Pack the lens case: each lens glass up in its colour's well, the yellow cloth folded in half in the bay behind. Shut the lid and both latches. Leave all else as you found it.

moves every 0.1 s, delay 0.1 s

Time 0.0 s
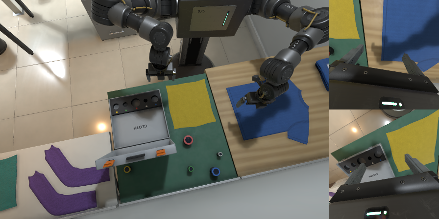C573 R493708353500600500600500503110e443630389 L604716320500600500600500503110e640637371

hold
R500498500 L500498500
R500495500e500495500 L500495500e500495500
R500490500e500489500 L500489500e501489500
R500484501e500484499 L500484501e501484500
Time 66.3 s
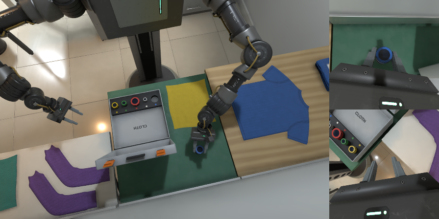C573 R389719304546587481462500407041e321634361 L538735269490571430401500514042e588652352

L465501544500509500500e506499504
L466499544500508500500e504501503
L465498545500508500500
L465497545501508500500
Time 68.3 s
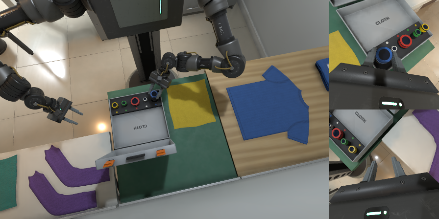C573 R389719304546587481462500407041e321634361 L481737341461571441416500555042e575680358

hold
hold
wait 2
L500500500
L499501499
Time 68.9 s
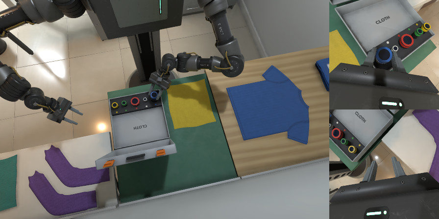C573 R389719304546587481462500407041e321634361 L481737341461571441416500555042e576681359

hold
L499500500
L499501500
L500503500
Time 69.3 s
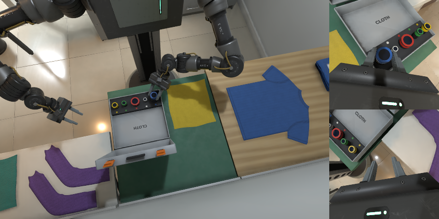C573 R389719304546587481462500407041e321634361 L480738341461571441417500555042e575681359

L500504500
L500504500
L500505500
L500505500
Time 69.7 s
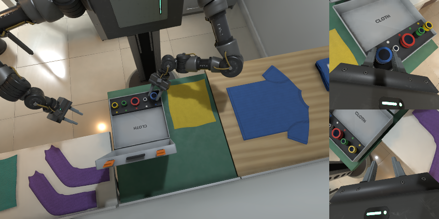C573 R389719304546587481462500407041e321634361 L481740341461571441416500555042e575682360

L500499500
hold
hold
hold
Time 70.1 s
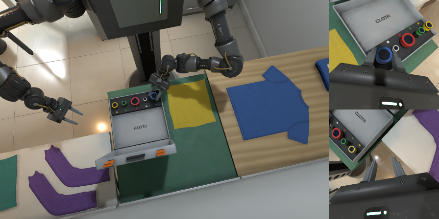C573 R389719304546587481462500407041e321634361 L480739341461571441417500555042e575682359

hold
hold
L500497501
L500495501
L500493501
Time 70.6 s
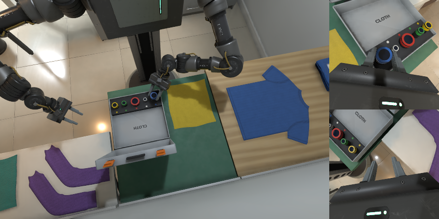C573 R389719304546587481462500407041e321634361 L480739341461571441417500555042e575682359

L501494501
L501496500
hold
hold
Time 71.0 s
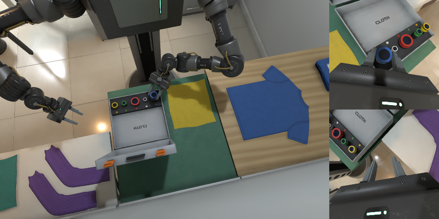C573 R389719304546587481462500407041e321634361 L481737341461571441417500555042e576681359

hold
L500500500
L500502500
L500503499
L500504500
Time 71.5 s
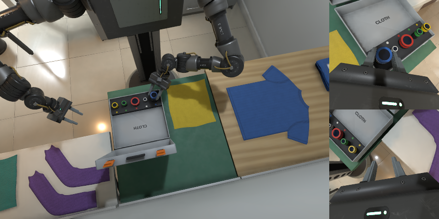C573 R389719304546587481462500407041e321634361 L481738341461571441416500555042e575681359

L500504500
L500505500
L500505500
L500505500
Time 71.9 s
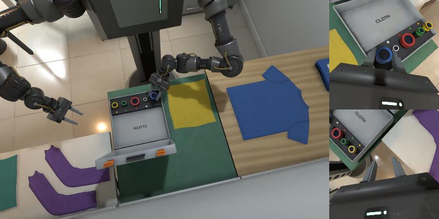C573 R389719304546587481462500407041e321634361 L481740341461571441416500555042e575682360

L500500500
hold
hold
L500499500
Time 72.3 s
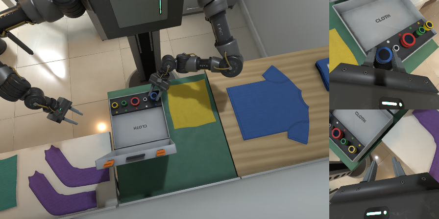C573 R389719304546587481462500407041e321634361 L481740341461571441417500555042e575682360

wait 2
L500497500
L500494500
L500493500
L500493500499500499500
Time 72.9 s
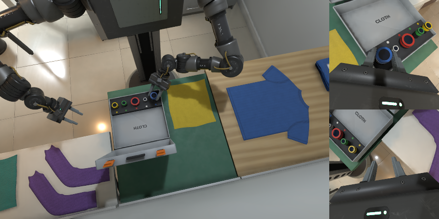C573 R389719304546587481462500407041e321634361 L480738341461571441416500555042e575681359

hold
L499498500
hold
hold
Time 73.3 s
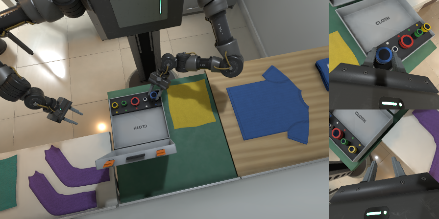C573 R389719304546587481462500407041e321634361 L480737341462571441416501555042e575681359

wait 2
L500501500
L500503500
L500503501
L500502501
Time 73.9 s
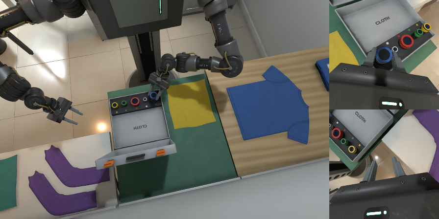C573 R389719304546587481462500407041e321634361 L480738340462571441416501555042e575682359

L500502500
L500503500
L501503500
L501502500
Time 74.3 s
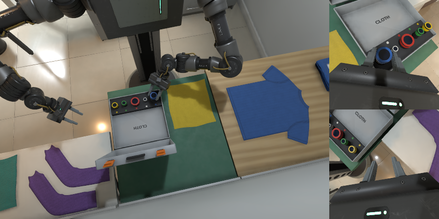C573 R389719304546587481462500407041e321634361 L480739341461571441417501555042e574682359

L500502500
L500503500
L500503500
hold
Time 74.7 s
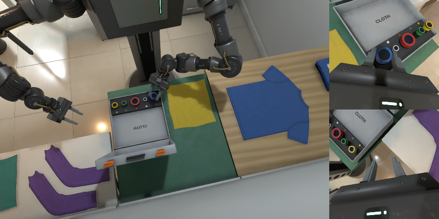C573 R389719304546587481462500407041e321634361 L481740341462571441417501555042e574683360

hold
L499500500
L500501500
L500502500
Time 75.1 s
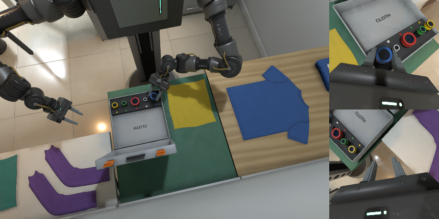C573 R389719304546587481462500407041e321634361 L480741341462571441416501555042e574683360

L500503500
L499503500
L499503500
L499502500
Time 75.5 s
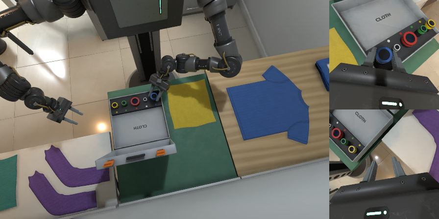C573 R389719304546587481462500407041e321634361 L480742341462571441416501555042e574684360

L500502500
L500503500
L500503500
L500502500
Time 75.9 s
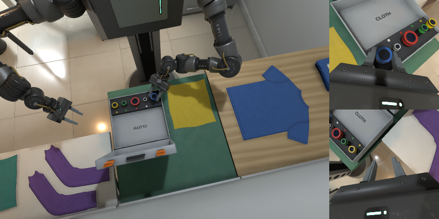C573 R389719304546587481462500407041e321634361 L480743341462571441416501555042e574684361

L500502500
L500502500
L499502500
L500503500
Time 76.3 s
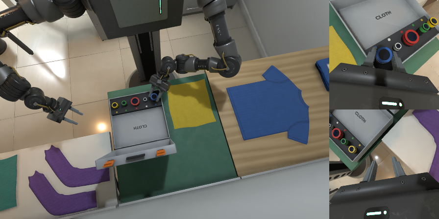C573 R389719304546587481462500407041e321634361 L480744341462571441416501555042e573685361

L500503500
L500503500
hold
hold
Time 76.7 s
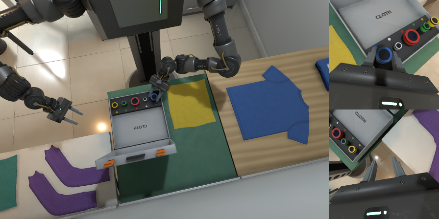C573 R389719304546587481462500407041e321634361 L480745341462571440417501555042e573685361

L500502499
L499502500
hold
L500502501
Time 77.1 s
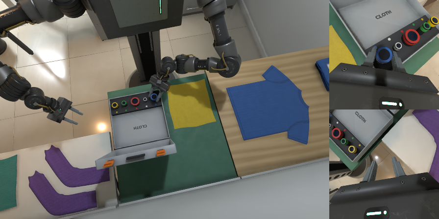C573 R389719304546587481462500407041e321634361 L480745341462571440416501555042e573685361

L501503501
L501502500
hold
L501503499
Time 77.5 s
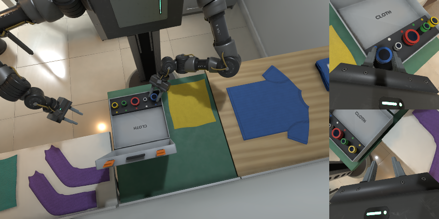C573 R389719304546587481462500407041e321634361 L480745341461570440417501555042e573685361

hold
L500502499
L499502498
L499503499
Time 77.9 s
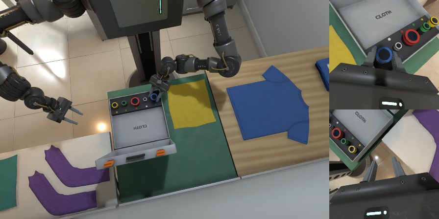C573 R389719304546587481462500407041e321634361 L480745341462571441417501555042e573685361

hold
L498502500
hold
L498502501
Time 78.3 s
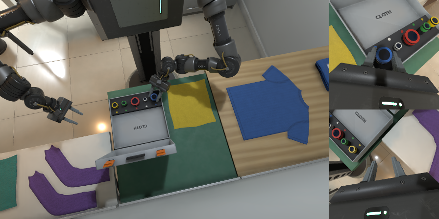C573 R389719304546587481462500407041e321634361 L480745341462571440416501555042e573685361

hold
L499502502
L499503503
L500502503
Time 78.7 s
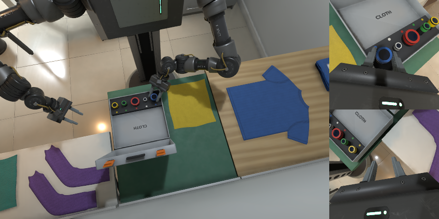C573 R389719304546587481462500407041e321634361 L480745341462570440416501555042e573685361

L500503502501500501500
L501503502
L502502502
L502503501
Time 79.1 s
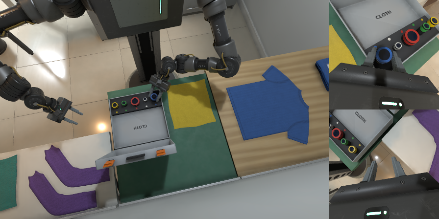C573 R389719304546587481462500407041e321634361 L481745341461570440416500555042e573685361

L502503500
L503503499
L502503498
L502503497
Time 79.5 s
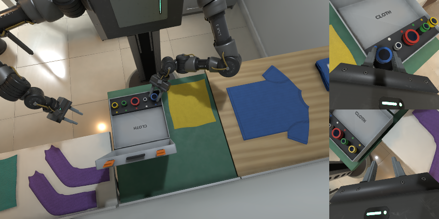C573 R389719304546587481462500407041e321634361 L481745341461570441416500555042e574685361

hold
L501503496
L500503496
L499502497
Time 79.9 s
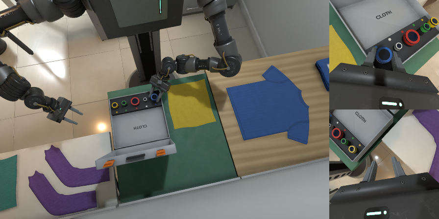C573 R389719304546587481462500407041e321634361 L481745340461571441416500555042e574684361

L498502497
L497503497
L496503497
L496502497
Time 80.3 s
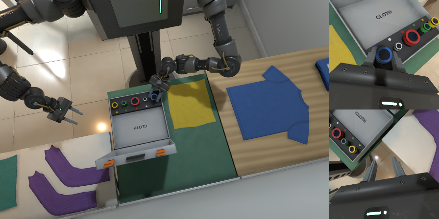C573 R389718304546587481462500407041e321634361 L480745340462571441416501554042e573685361

L495502498
L496502499
L498502499500499501500
L499502500500498501500
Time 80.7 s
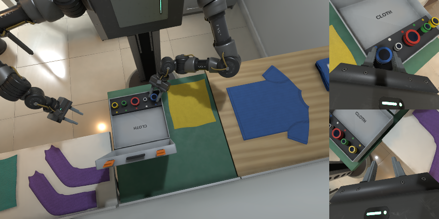C573 R389719304546587481462500407041e321634361 L480745341463571440416501554042e573685361

L501502501
L502502501500499500500
L503502501500499500500
L503503501
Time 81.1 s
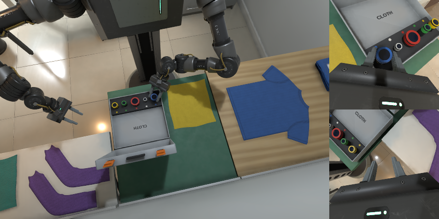C573 R389719304546587481462500407041e321634361 L481745341463570439415500552042e572686361

hold
hold
L502503502
hold
L502503503
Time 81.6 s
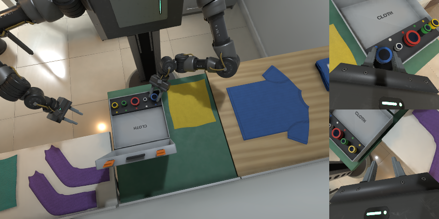C573 R389719304546587481462500407041e321634361 L481745341463570439415500552042e572686361

hold
L501503504
L502503504
hold
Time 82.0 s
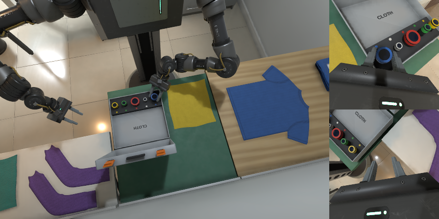C573 R389719304546587481462500407041e321634361 L481745341463570439415501552042e571686361

L503503505
L504503506
hold
L505503506
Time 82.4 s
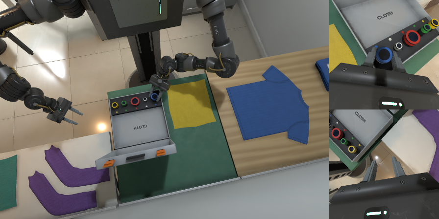C573 R389719304546587481462500407041e321634361 L481745341463569438415500552042e571687361

L504503504501500499500
L503503502500500499500
L502503501500500500500
L503503501499500500500
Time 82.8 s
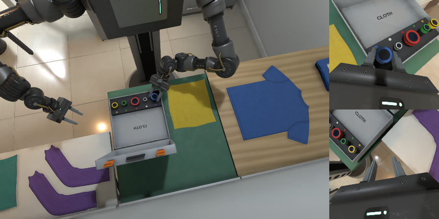C573 R389719304546587481462500407041e321634361 L481744341462569438415500553042e572687362

L504502502
L505500502
L506500501501500499500
L508501501
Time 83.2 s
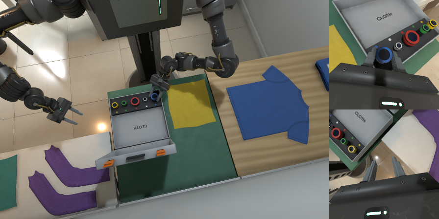C573 R389719304546587481462500407041e321634361 L481744341461568438415500553042e572687362

L508502501
L508504501
L507505501
L506505501
L505505501
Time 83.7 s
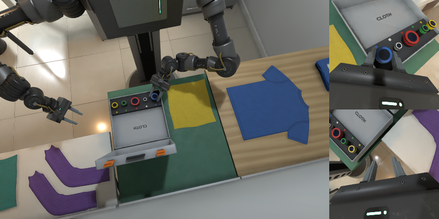C573 R389719304546587481462500407041e321634361 L481744341460567438415499553042e572687362

L503505500501500498500
L501504500500501498500
L501504500500501498500
L500503499
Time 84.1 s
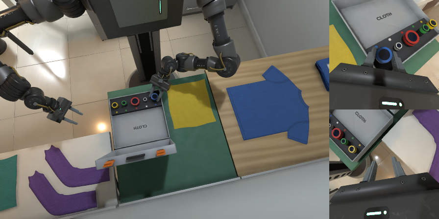C573 R389719304546587481462500407041e321634361 L481744341461568438416500554042e572686362

L500503499
hold
hold
L501502499
L502503498
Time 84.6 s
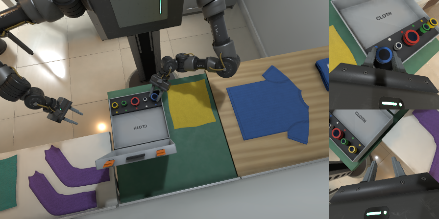C573 R389719304546587481462500407041e321634361 L481744341461569438416501554042e572686361

L501503497
L502502497
L502502496
L501502498
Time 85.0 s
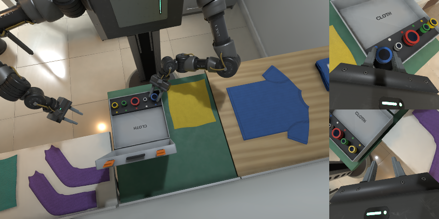C573 R389719304546587481462500407041e321634361 L481745341461569439416500554042e573685361

L501503498
hold
L501504499
L501503499
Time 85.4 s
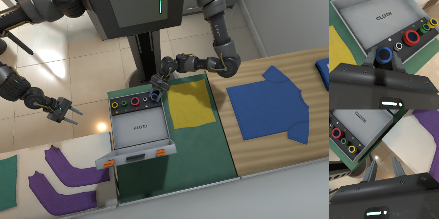C573 R389719304546587481462500407041e321634361 L481745341461569439416500554042e572685361

L501503498500500500500
L501503497
L500503496
hold
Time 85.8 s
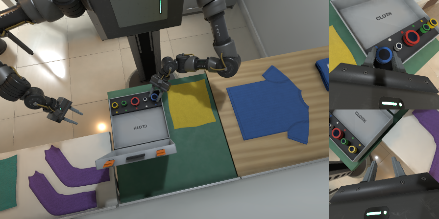C573 R389719304546587481462500407041e321634361 L481745341460569439416500554042e573685361

L500502495
L499502494
L498503493
L498503493
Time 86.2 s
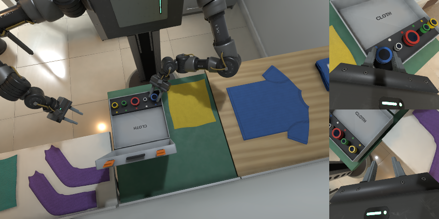C573 R389718305546587481462500407041e321634361 L481745340461569439416500554042e573685361

L498502494
L499502495499499500500
L500502497
L501502499499499500500
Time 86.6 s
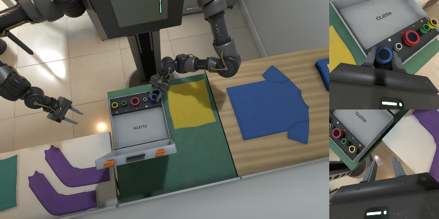C573 R389719304546587481462500407041e321634361 L481745340461569439416500554042e572685361

L502502500499499500500
L502503501
hold
hold
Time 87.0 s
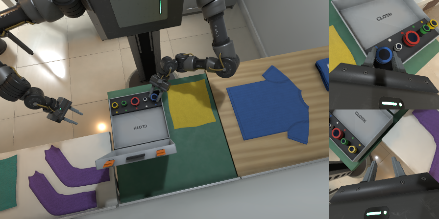C573 R389719304546587481462500407041e321634361 L481745341461568438415500553042e571687361

L501503500
hold
hold
hold
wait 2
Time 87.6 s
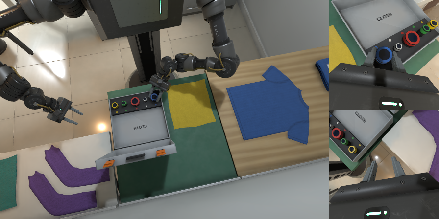C573 R389719304546587481462500407041e321634361 L481745340461568438415500553042e571687361

L501502500
L500502500
L499503501
hold
L498503501
L498502502
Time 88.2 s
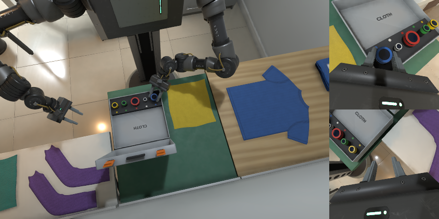C573 R389719304546587481462500407041e321634361 L480745341462568437415501553042e571687361

L497502502
L496502503501501500500
L496503504
L496502505
